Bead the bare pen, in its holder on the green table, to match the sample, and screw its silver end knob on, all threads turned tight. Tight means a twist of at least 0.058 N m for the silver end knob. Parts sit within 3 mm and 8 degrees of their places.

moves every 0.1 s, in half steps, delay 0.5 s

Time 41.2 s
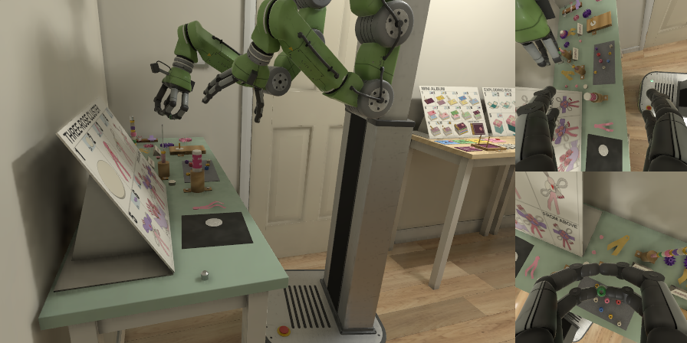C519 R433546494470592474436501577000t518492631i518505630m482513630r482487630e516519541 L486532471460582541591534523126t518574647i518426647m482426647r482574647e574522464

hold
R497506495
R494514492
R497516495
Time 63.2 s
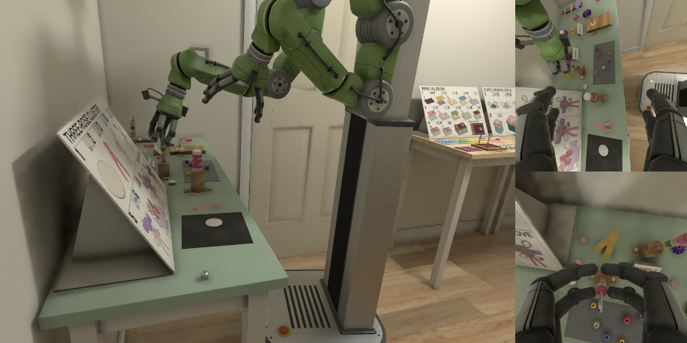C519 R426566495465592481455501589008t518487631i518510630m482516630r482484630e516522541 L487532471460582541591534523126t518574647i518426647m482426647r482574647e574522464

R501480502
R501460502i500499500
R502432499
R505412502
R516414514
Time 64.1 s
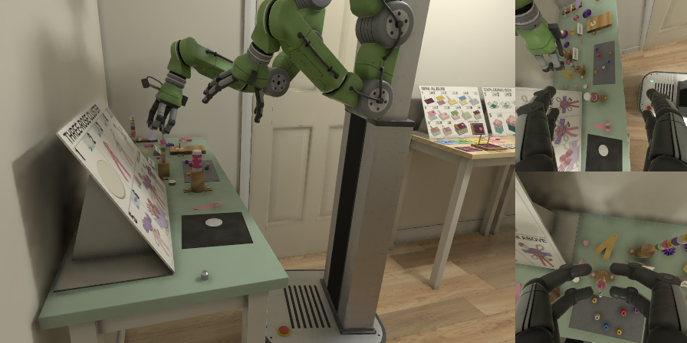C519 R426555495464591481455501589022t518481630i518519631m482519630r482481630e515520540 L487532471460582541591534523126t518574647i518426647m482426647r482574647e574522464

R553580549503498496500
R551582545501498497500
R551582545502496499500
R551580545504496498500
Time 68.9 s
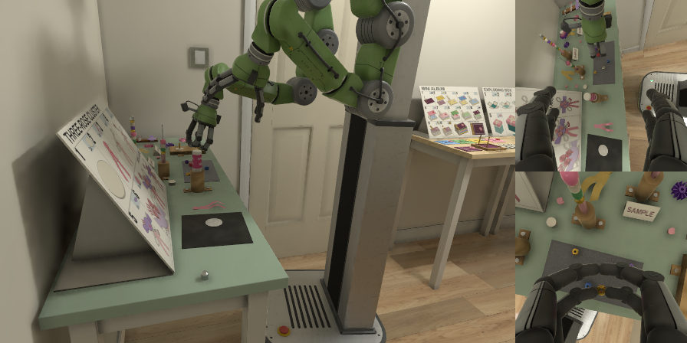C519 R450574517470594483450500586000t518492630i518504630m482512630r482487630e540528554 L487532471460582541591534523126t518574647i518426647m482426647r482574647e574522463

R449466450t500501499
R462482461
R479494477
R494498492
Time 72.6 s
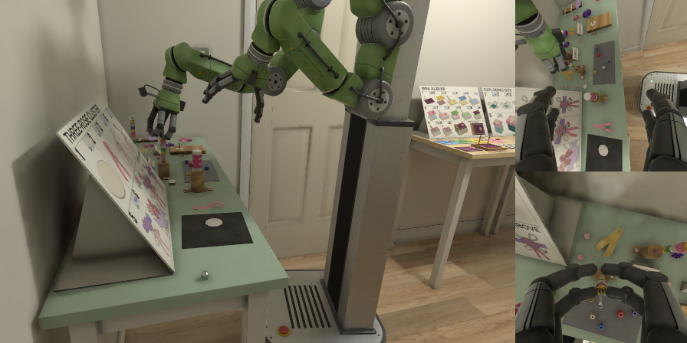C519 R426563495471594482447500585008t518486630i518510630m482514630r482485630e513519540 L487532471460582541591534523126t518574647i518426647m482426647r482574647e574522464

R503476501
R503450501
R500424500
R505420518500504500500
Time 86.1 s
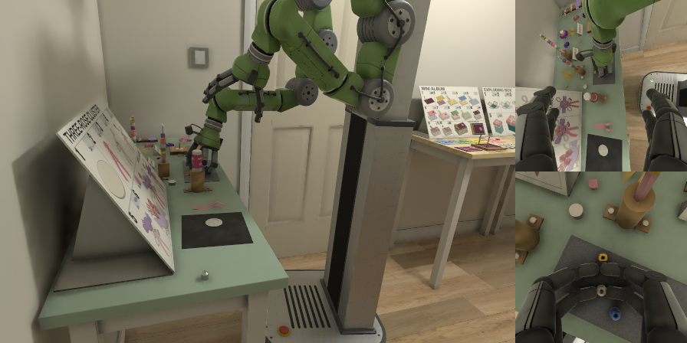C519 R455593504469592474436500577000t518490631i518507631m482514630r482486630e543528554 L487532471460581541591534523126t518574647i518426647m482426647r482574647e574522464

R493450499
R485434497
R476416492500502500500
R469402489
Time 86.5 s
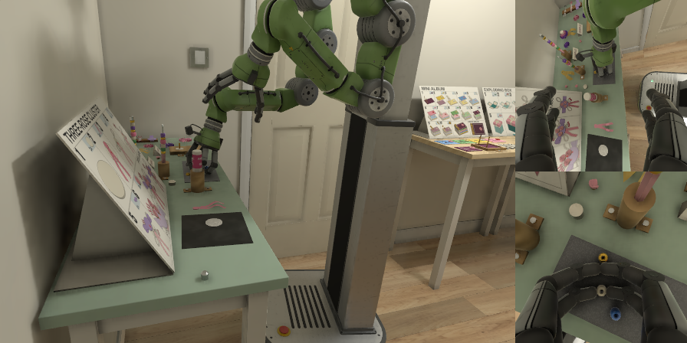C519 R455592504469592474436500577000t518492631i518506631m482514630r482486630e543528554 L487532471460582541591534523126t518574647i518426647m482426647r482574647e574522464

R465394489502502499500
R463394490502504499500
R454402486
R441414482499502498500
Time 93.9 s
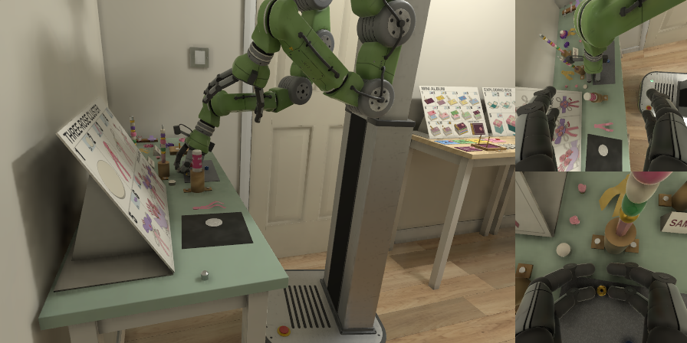C519 R445592498457588480458500591013t518486631i518514631m482516630r482484630e536527550 L487532471459581541591534523126t518574647i518426647m482426647r482574647e574522464

R501504502t500504500i500496500
Rt500504499
Rt500500498i500498498m500498499r500502499
R503500501t500500498i500497497m500497499r500504499
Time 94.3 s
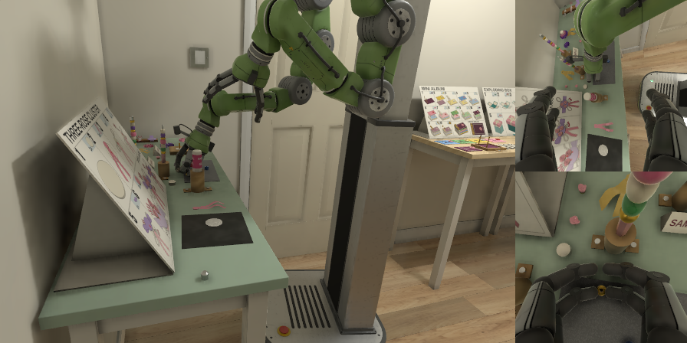C519 R445592498457588480458500591004t518489631i518509631m482513631r482488631e536527550 L487532471459581541591534523126t518574647i518426647m482426647r482574647e574522464

R503488501
R501472502
R501450502r500503499
R503436501500498500500
R502416499e497494499
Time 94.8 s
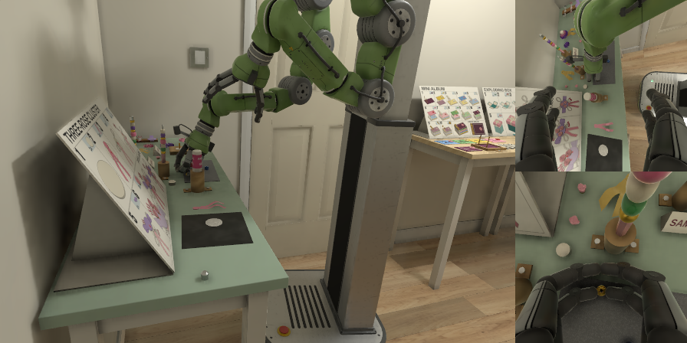C519 R444592498457588480458500591000t518493631i518506631m482513630r482487630e536527550 L487532471460581541591534523126t518574647i518426647m482426647r482574647e574522464

R500400500502498499500e493492495
R497390499e486488491
R495392498500498500500e477486487
R476400497500498500500e460482476
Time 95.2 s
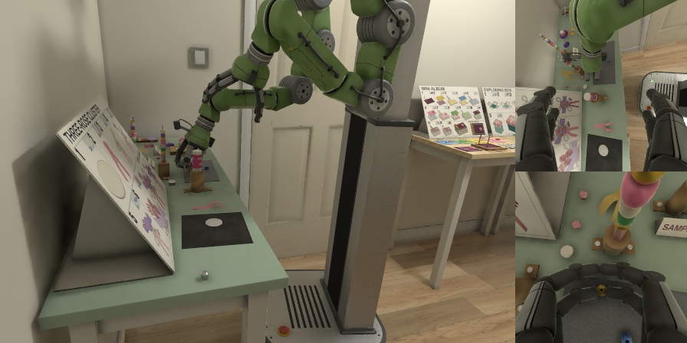C519 R445587498457588480458500591000t518492630i518505630m482513630r482488630e537527551 L486532471460582541591534523126t518574647i518426647m482426647r482574647e574522464

R453412497502496499500e440476468
R436438495e433476467
R434468494e438480472
R452488496e458486481
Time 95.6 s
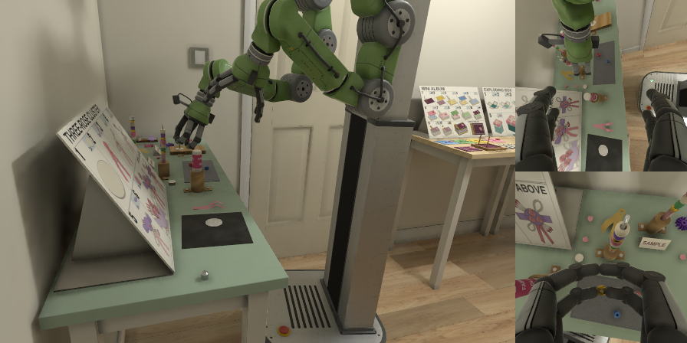C519 R445566498457588480457500590000t518492630i518505630m482513630r482488630e536525550 L487532471460582541591534523126t518574647i518426647m482426647r482574647e574522464

R477496499e480492492
R494498501e494498497
Re500500500
hold
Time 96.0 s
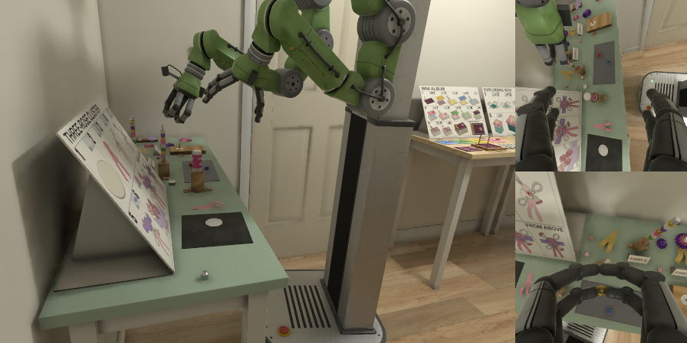C519 R436548497458588479455500589000t518492630i518505630m482513630r482488630e525520545 L487532471459581541591534523126t518574647i518426647m482426647r482574647e575521464

hold
hold
hold
R495506496
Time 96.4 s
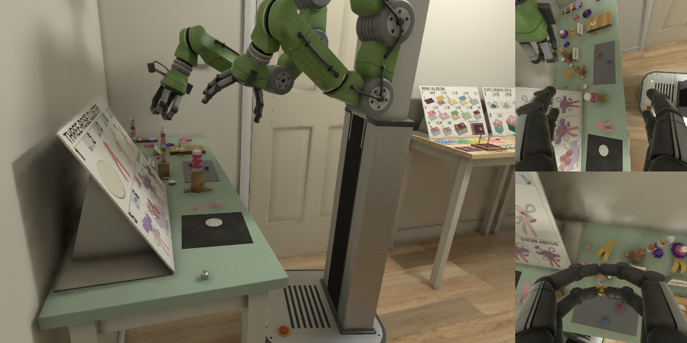C519 R428547496458588479455500589000t518492630i518505630m482513630r482488630e519518542 L486532471460582541591534523126t518574647i518426647m482426647r482574647e575521464

R489514492
R493516495
R497514499
R501514502
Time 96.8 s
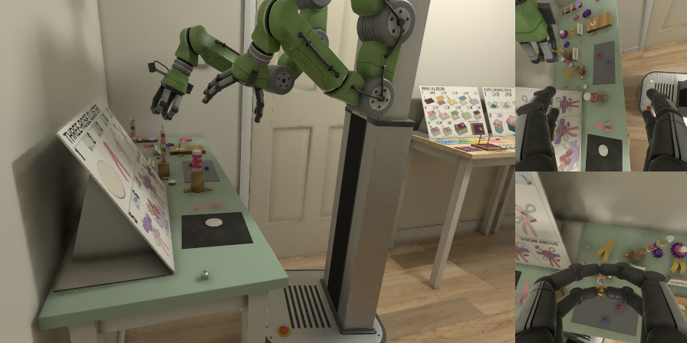C519 R428547496458588479455499589000t518492630i518505630m482513630r482488630e519518542 L487532471460582541591534523126t518574647i518426647m482426647r482574647e575521464

R503514501
R503514501
R503512501
R503508501
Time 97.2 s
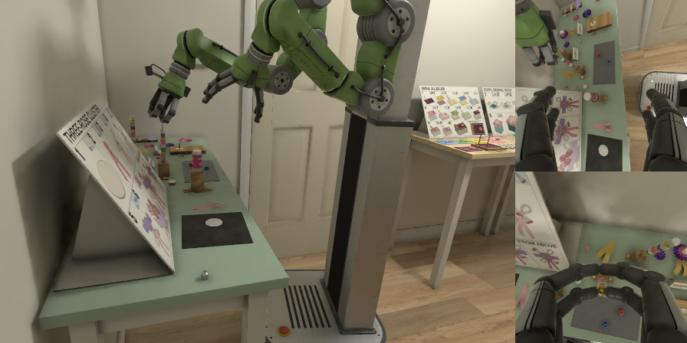C519 R427549495458588479455500589000t518492630i518505630m482513630r482488630e518518542 L486532471460582541591534523126t518574647i518426647m482426647r482574647e575521464

R503502501
hold
hold
hold
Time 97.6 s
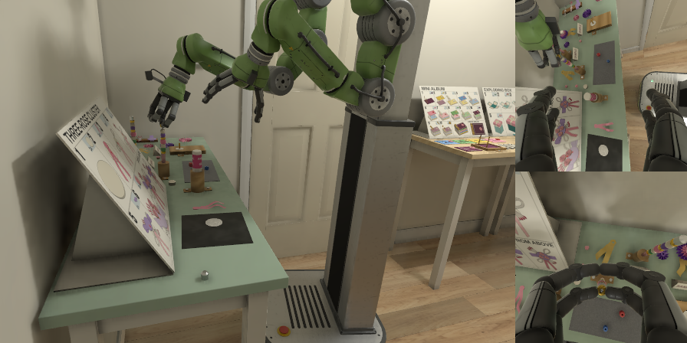C519 R427553495458588479455500589000t518492630i518505630m482513630r482488630e519519542 L487532471460582541591534523126t518574647i518426647m482426647r482574647e575521464

hold
hold
hold
hold
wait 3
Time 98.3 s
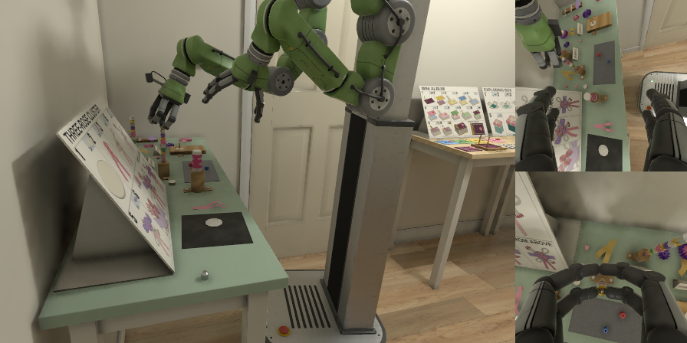C519 R427554495458588479455500589000t518492630i518505630m482513630r482488630e519519542 L486532471460582541591534523126t518574647i518426647m482426647r482574647e575521464

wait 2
Ri500498499 L497506490499500498500t500497500i500503500m500503500r500497500
Rt500498500i500502500m500499500r500500499 L492516477498498496500t500492500i500509500m500509500r500491500
R501486502t500493501i500509501m500503501r500496500 L488528461495498494500t500488500i500512500m500512500r500488500
R502468504t500490502i500513501m500506501r500494500 L483538446494498492500t500489500i500511500m500511500r500489500
R502448517t500492501i500512501r500494501 L480542436493496490500t500492500i500511500m500511500r500489500
R503440537504500500500m500504500 L482546431490496489500t500494500i500511500m500511500r500489500
R505456565507500501500t500498499r500498500 L485546429490496489500t500495500i500511500m500511500r500489500
R506480589509502500500 L486546426490494489500t500495500i500511500m500511500r500489500
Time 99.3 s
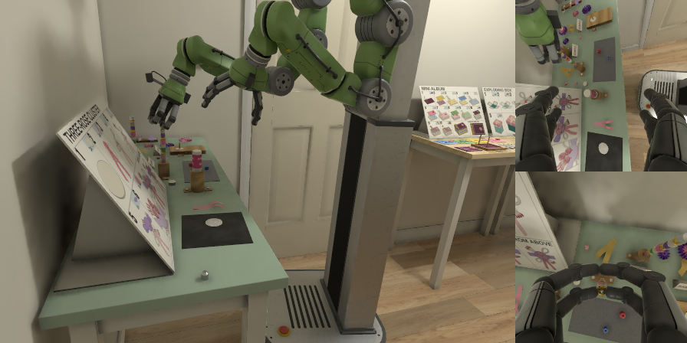C519 R427554495458588479455500589000t518491630i518506630m482513630r482487630e519519542 L485534467461583540592532523120t518568647i518432647m482432647r482568647e573521464

R508492600511504499500 L489544424489494488500t500493500i500511496m500511496r500489496
R507494603511502499500 L491544423489496488500t500492500i500511492m500511492r500489492
R507496603511502499500 L493544422490496489500t500491500i500512486m500512486r500488486
R508496600513504500500 L496542423490494489500t500491496i500512487m500512487r500488487
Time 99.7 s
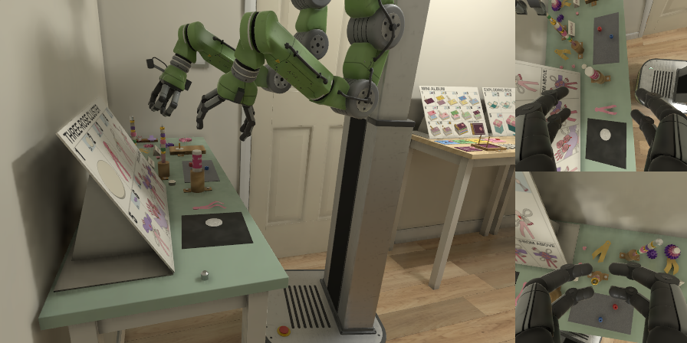C519 R427543501457588481455498589021t518482631i518518631m482519631r482482631e518517543 L481544453467588535594527523095t518557647i518446647m482446647r482554647e564522463

R508498602513504500500 L499542421487494489500t500491492i500511491m500511491r500489491
R508496600512502501500 L503540419487496489500t500491489i500510496m500510496r500490496
R508498602512502501500e507506517 L505540418490496489500t500489487i500510499m500510499r500490499
R507498598511504499500e503506514 L507538419488494490500t500490491i500505500m500505500r500495500
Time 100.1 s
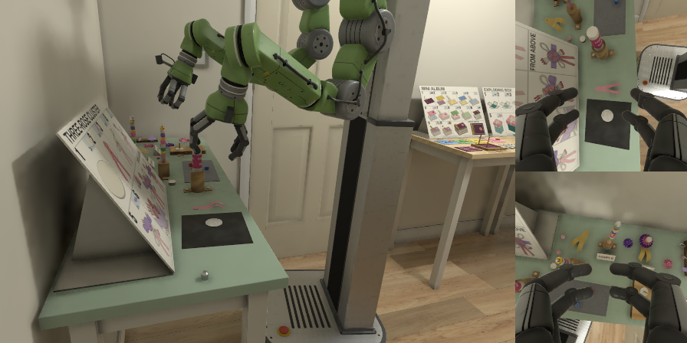C519 R428541522458590487456492589022t518481631i518519631m482519631r482481630e522518548 L478555436473592529595520524072t518549647i518461641m482461641r482539641e555523459

R505498586511504499500e500504513 L510536420488494490500t500492495i500505500m500505500r500495500
R505498570509502500500e498504510 L512534419488496490500t500494499i500503500m500503500r500497500e486500482
R505500545 L513536417490496489500t500494500e475490466
R502498521504502500500 L513534417490496489500t500493500e473490462
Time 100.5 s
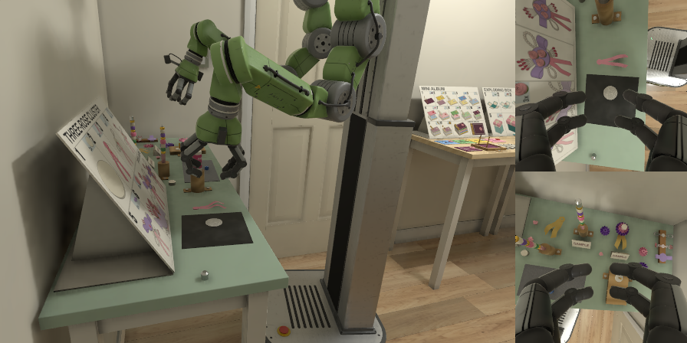C519 R430541544457590496458484589022t518481631i518519631m482519631r482481630e525518553 L478564418480596521595514526046t518536638i518474630m482474630r482526630e548524454

L513534418488496490500t500496499i500502499m500502499r500498499e473494462
R503500501e497500499 L512536419488496490500t500494497i500508496m500508496r500492496e476498463
L513534421488494490500t500501500i500501500m500501500r500499500
L511530426488494490500t500497499i500505498m500505498r500495498
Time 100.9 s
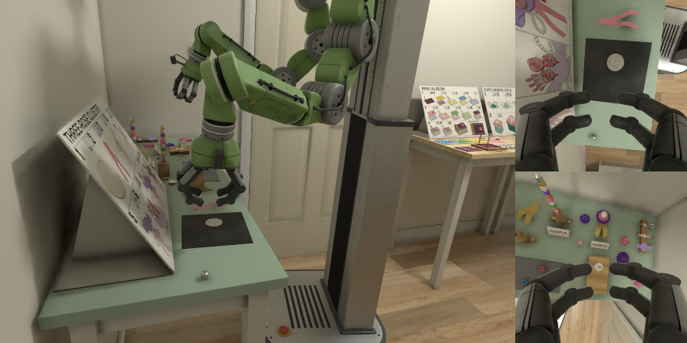C519 R431541562458591502459479589022t518481631i518519631m482519631r482481630e526519556 L480573400487598514595509529030t518526631i518480630m482480630r482520630e542525447

L510524438489496492500t500500501i500496502m500496502r500504502
L508520451491498496500t500499501
L506514468494498497500i500496502m500496502r500504502
L504506482
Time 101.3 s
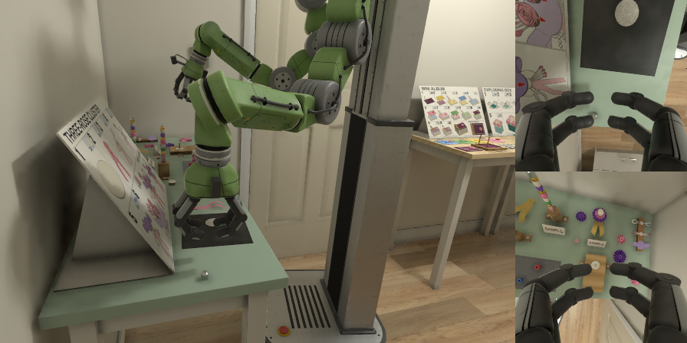C519 R431541563458591503460478589022t518481631i518519631m482519631r482481630e526519557 L482581382494600507595503531019t518519629i518484628m482484628r482516628e536523438

hold
hold
hold
hold
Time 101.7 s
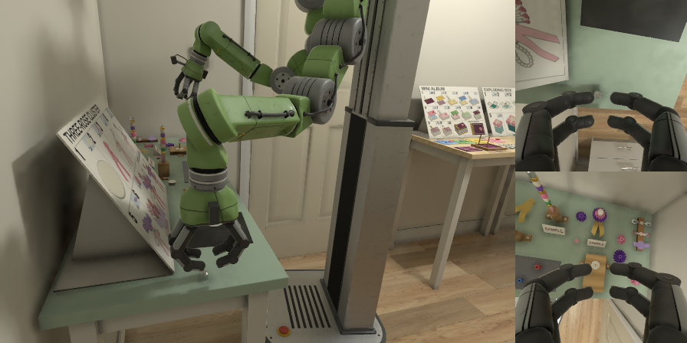C519 R431541563458591504460478589022t518481631i518519631m482519631r482481630e526519557 L484587369499600502594500534021t518519630i518482630m482482630r482518630e531521430

hold
hold
L502496504
hold
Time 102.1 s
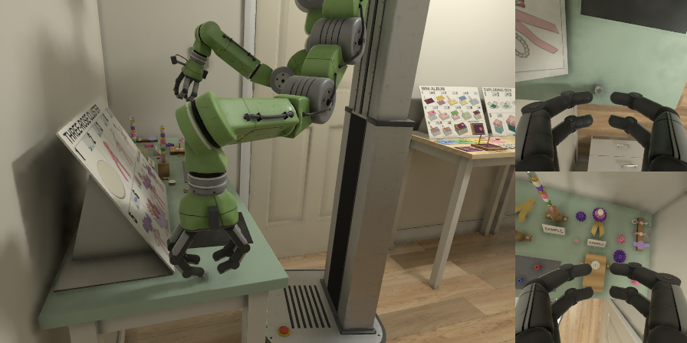C519 R431541563458591504460478589022t518481631i518519631m482519631r482481630e526519557 L484587367500600501594500534022t518519631i518481630m482481630r482519630e530521428

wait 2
Re504492500 L499510498e496486497
L498522496e495486494
L498530496e495496496
L500534500498500501500
L501524502
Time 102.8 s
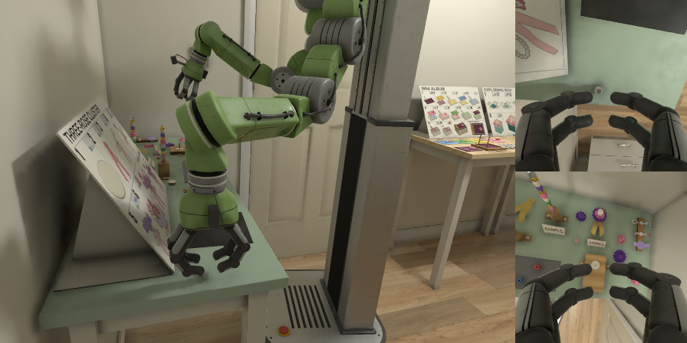C519 R431541563458591504460478589022t518481631i518519631m482519631r482481630e526519556 L484587368500600500594500534022t518519631i518481630m482481630r482519630e531521429

L503512501
hold
L501498502
hold
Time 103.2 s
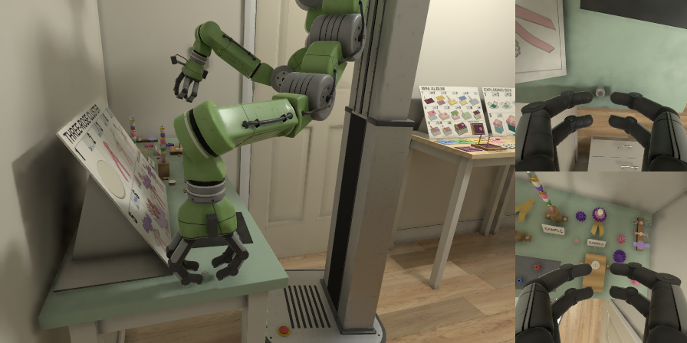C519 R431541563458591504460478589022t518481631i518519631m482519631r482481630e526518556 L484591367500600501594499534022t518519631i518481630m482481630r482519630e530519427

hold
L500496500
hold
L500496500
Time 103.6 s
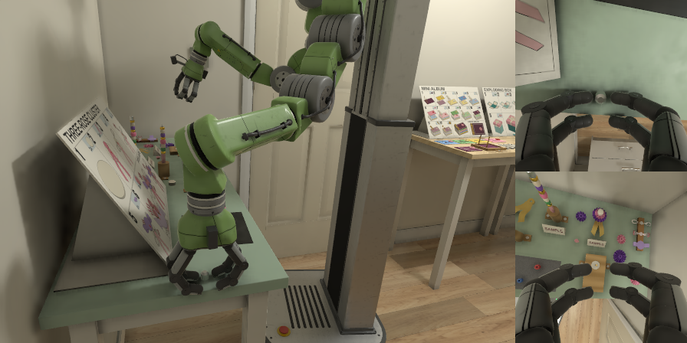C519 R431541563458591504460478589022t518481631i518519631m482519631r482481630e526519556 L484595367500600500594500534022t518519631i518481630m482481630r482519630e530520427

hold
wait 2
Lt500493500i500505500m500505500r500495500
hold
Li500505500m500505500r500495500
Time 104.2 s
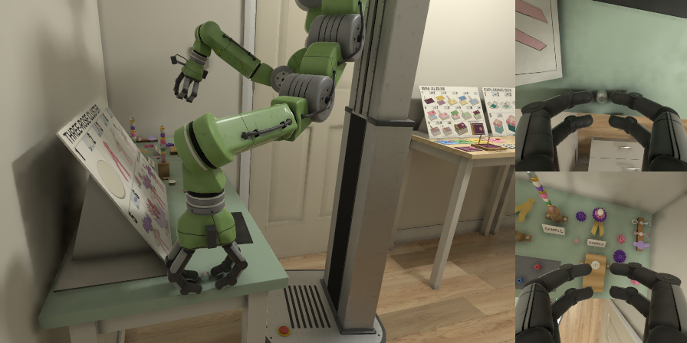C519 R431541563458591504460478589022t518481631i518519631m482519631r482481630e526519556 L483595366500600500594500534022t518519631i518481630m482481630r482519630e529520427

Lt500497500i500505500m500505500r500495500
Lt500502500i500499500m500505500r500495500
Li500499500m500505500r500495500
Lm500505500r500495500
Lm500505500r500495500
Lt500499500i500501500m500502500r500498500
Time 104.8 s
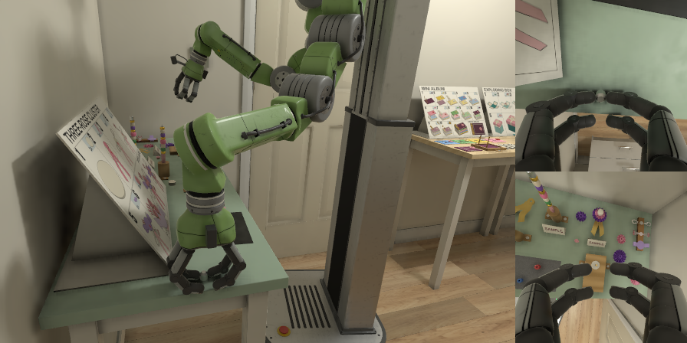C519 R431541563458591504460478589022t518481631i518519631m482519631r482481630e526519556 L483595366500600500594500534012t518513631i518485631m482486630r482514630e529520427

Lt500496499i500505498m500503498r500497498
Lt500497500i500503500m500503500r500497500
Lt500499500i500501500m500501500r500499500
Lt500497498i500504498m500504498r500496498
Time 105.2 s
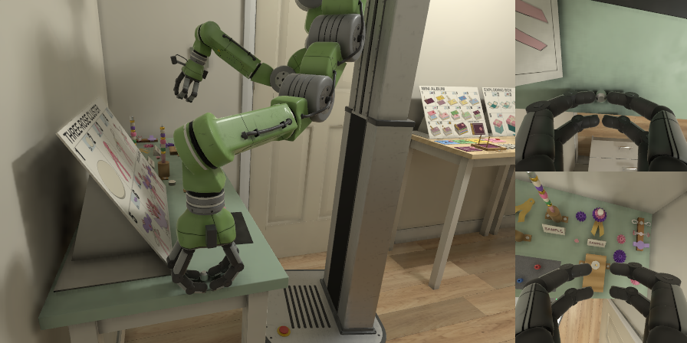C519 R431541563458591504460478589022t518481631i518519631m482519631r482481630e526519556 L483595366500600500594500534014t518515631i518485631m482491631r482509631e529520427

Lt500495496i500509495m500508494r500492494
Lt500493496i500511494m500511493r500489493
Lm500510494r500490494
L501490502t500493497m500510494r500490494
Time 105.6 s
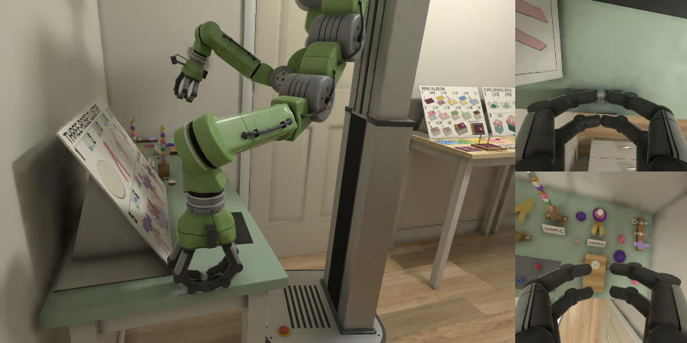C519 R431541563458591504460478589022t518481631i518519631m482519631r482481630e526519556 L483595366500600500594500534011t518513631i518486631m482493630r482507630e529520427

L501476502
L499466512i500510495
L493462529
L481460550500502500500
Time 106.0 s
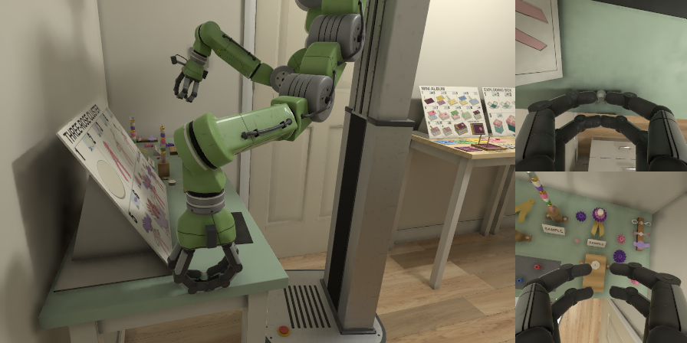C519 R431541563458591504460478589022t518481631i518519631m482519631r482481630e526519556 L483595366500600500594500534009t518512630i518487630m482494630r482506630e529520427

L471458574
L465458588502502499500
L463456592502504499500
L463456592
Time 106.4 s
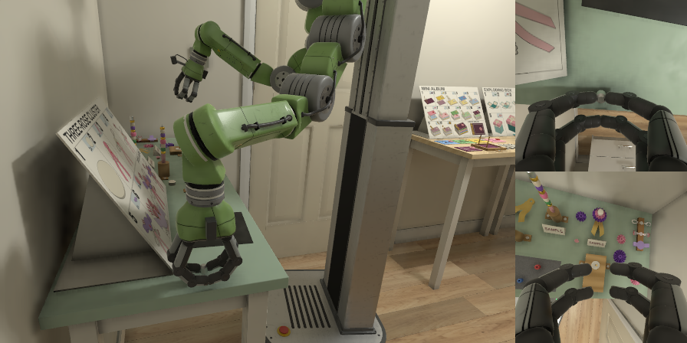C519 R431541563458591504460478589022t518481631i518519631m482519631r482481630e526519556 L483591367500600500594500534009t518512630i518487630m482494630r482506630e530520428

L463458592502502499500
L463458592502502499500
L463458592503504501500
L463458592
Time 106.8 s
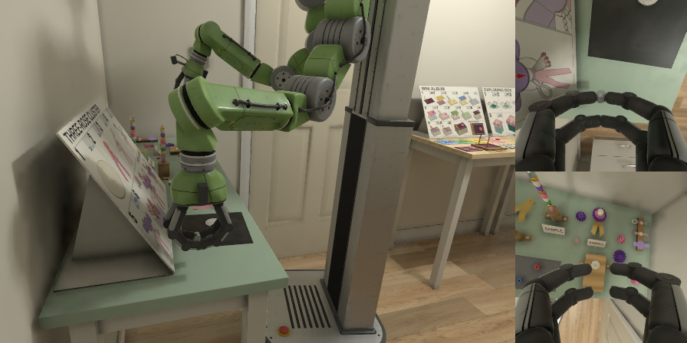C519 R431541563458591504460478589022t518481631i518519631m482519631r482481630e526519556 L477582382500600499594500533009t518512630i518487630m482494630r482506630e532521437

L463458592502502499500
L463456592502502499500
L464458591502504499500
L463458589
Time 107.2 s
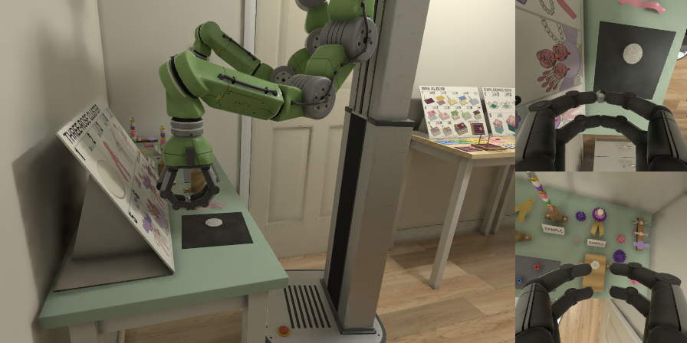C519 R431541563458591504460478589022t518481631i518519631m482519631r482481630e526519556 L469572402500600499595500531009t518512630i518487630m482494630r482506630e533521444

L463458592503502501500
L463460592503502501500
Re498502501 L464464594502504499500e468470521
Re498504501 L462468595e467464524
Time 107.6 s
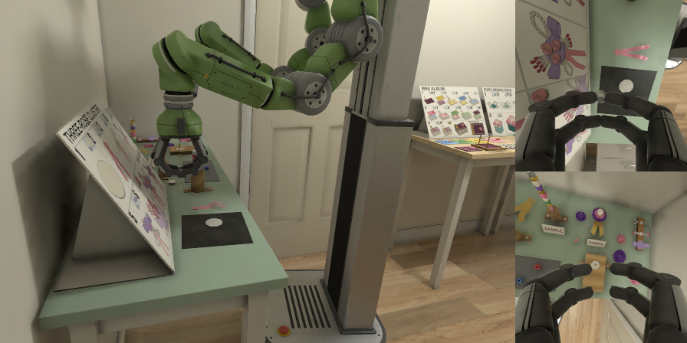C519 R431541563458591504460478589022t518481631i518519631m482519631r482481630e526519556 L461563422500600499596500529009t518512630i518487630m482494630r482506630e531519449

L462474595501502502500e462474527
L460482596501502502500e459486529
Re501496502 L460486596503504501500e456488532
L461490597e455488535
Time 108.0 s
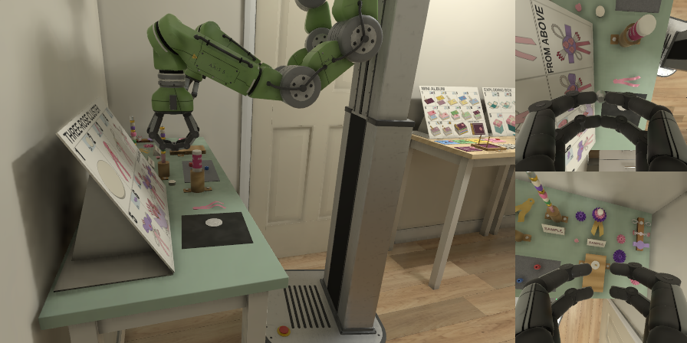C519 R431541563458591504460478589022t518481631i518519631m482519631r482481630e526519556 L453554442500600500596500527009t518512630i518487630m482494630r482506630e525515453

L461494597501502502500
L464498591501502502500
L468496580
L476498558501502502500
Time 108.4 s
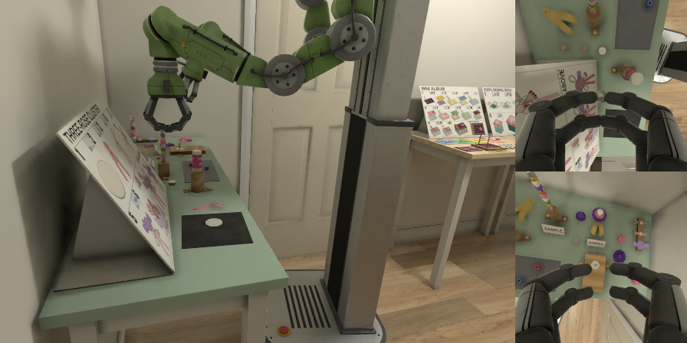C519 R431541563458591504460478589022t518481631i518519631m482519631r482481630e526519556 L444549463500600499597500525009t518512630i518487630m482494630r482506630e517510459

L487498532
L497498511
hold
hold
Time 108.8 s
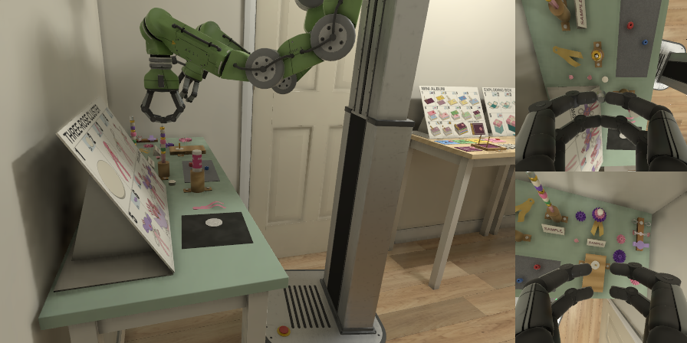C519 R431541563458591504460478589022t518481631i518519631m482519631r482481630e526519556 L436548484501600499597499523009t518512630i518487630m482494630r482506630e507507467

R502498499 L504500498503500501500
L502500499
hold
hold
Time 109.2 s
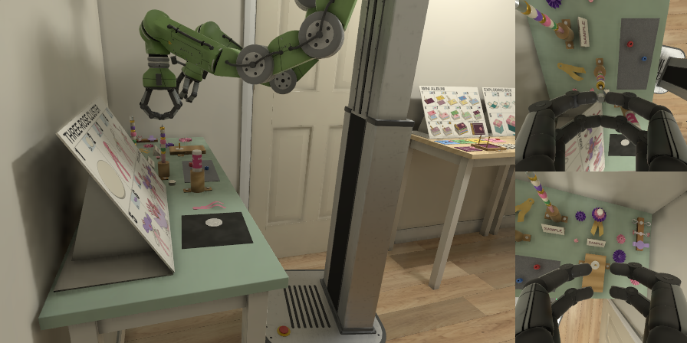C519 R431541563458591504460478589022t518481631i518519631m482519631r482481630e526519556 L432548493501600499597500522009t518512630i518487630m482494630r482506630e503505471

hold
hold
L503498496
L504498495
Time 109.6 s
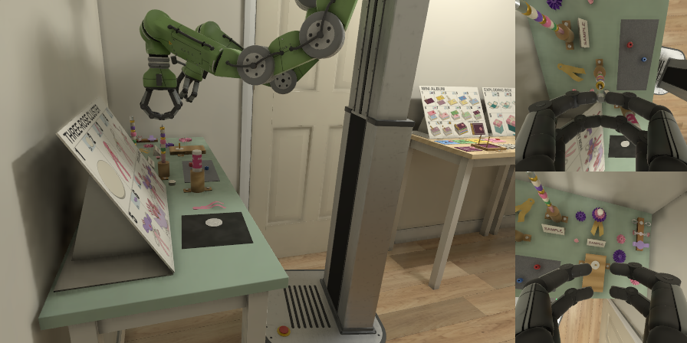C519 R431541563458591504460478589022t518481631i518519631m482519631r482481630e526519556 L432548493500600500597500522009t518512630i518487630m482494630r482506630e504505471

hold
hold
hold
L501510502
L502520504498500501500
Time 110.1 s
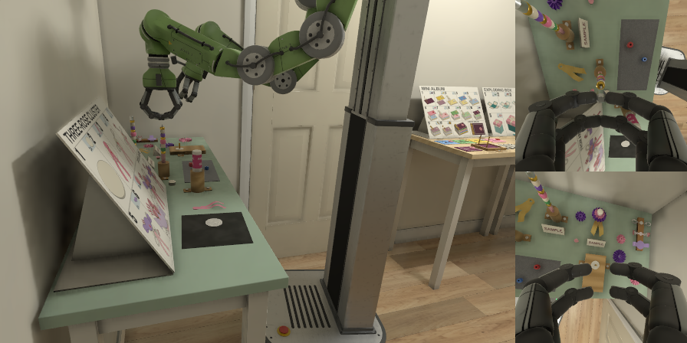C519 R431541563458591504460478589022t518481631i518519631m482519631r482481630e526519556 L432548492500600500597500522009t518512630i518487630m482494630r482506630e504505471

L501520502
L503518501
L503514501
L502510499
L504506498
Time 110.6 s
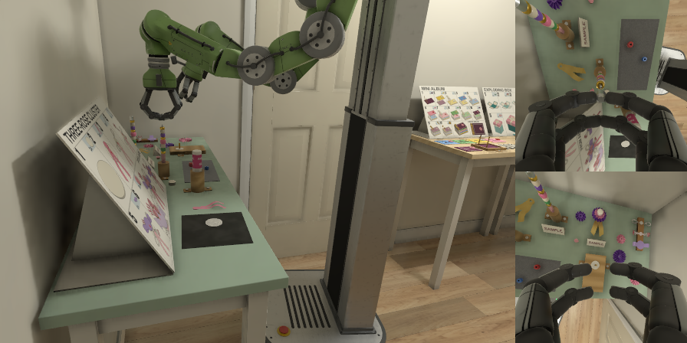C519 R431541563458591504460478589022t518481631i518519631m482519631r482481630e526519556 L432549492500600500597500522009t518512630i518487630m482494630r482506630e504506471

L504504498
hold
L502502499
hold
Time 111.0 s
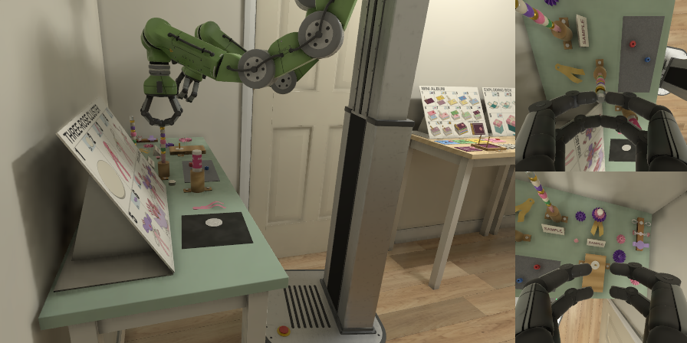C519 R431541563458591504460478589022t518481631i518519631m482519631r482481630e526519556 L432553493500600499597500522009t518512630i518487630m482494630r482506630e504508471

hold
L501502497500518500500
L498502496500538500500
L492502497499566498500
L488502499499592498500
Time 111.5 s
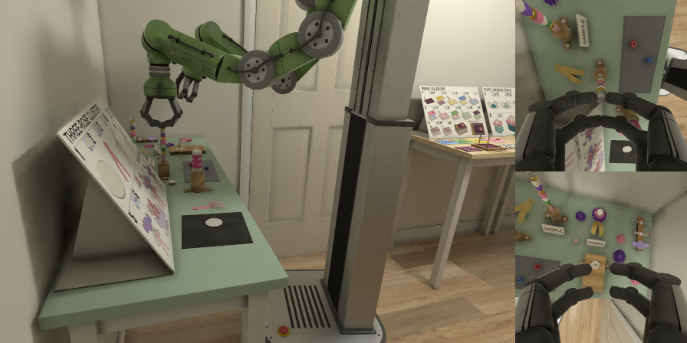C519 R431541563458591504460478589022t518481631i518519631m482519631r482481630e526519556 L432554493500600500597500522009t518512630i518487630m482494630r482506630e504508471

L488502502500606500500
L488502507498610501500
L489502510498612501500
L492502511500612500500
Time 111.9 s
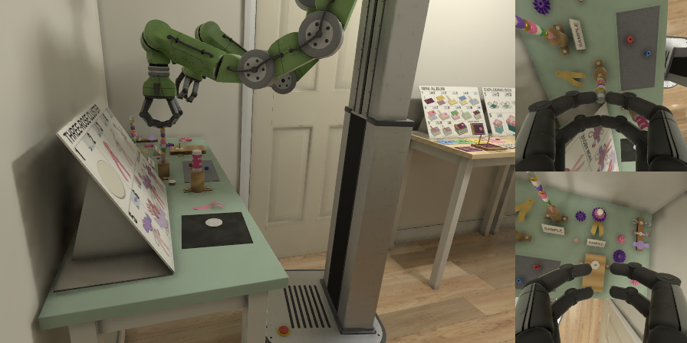C519 R431541563458591504460478589022t518481631i518519631m482519631r482481630e526519557 L431554493499600500600501503009t518512630i518487630m482494630r482506630e504508471

Re498502501 L494502514499614498500e490476507
Re497504499 L497502515498614501500e493476508
L502502517498614501500
L506502515500612500500
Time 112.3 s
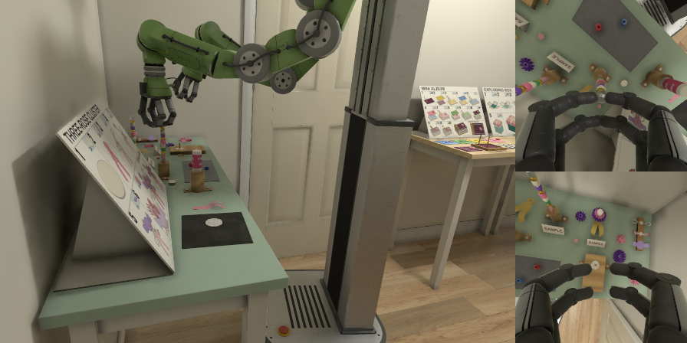C519 R431541563458591504460478589022t518481631i518519631m482519631r482481630e526519557 L428554494499600500572500431009t518512630i518487630m482494630r482506630e501504472

L507502514500612500500
L511502512500612500500
L515502510500612500500
L518502509500612500500
